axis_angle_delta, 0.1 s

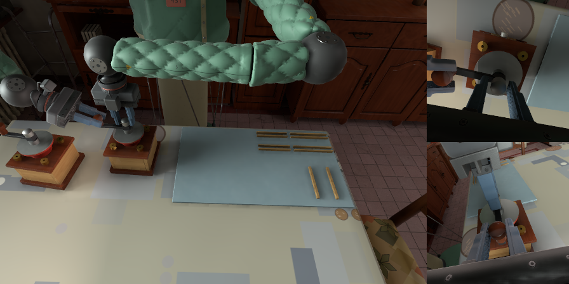R 465 -344 181, 28 86 -43, 95 -32 -1, 24. L 489 -271 184, 0 0 -100, 32 95 0, 31. Base. Camera 1078 -175 716, -63 19 -75, 26 97 3

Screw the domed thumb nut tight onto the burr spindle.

right position: 0.0 0.0 0.0; rotation: -0.93 0.04 0.36 0.1; gripper: 1.9
left position: 0.1 0.0 0.0; rotation: 0.00 0.00 1.00 27.0
base: 0.0 0.0 0.0
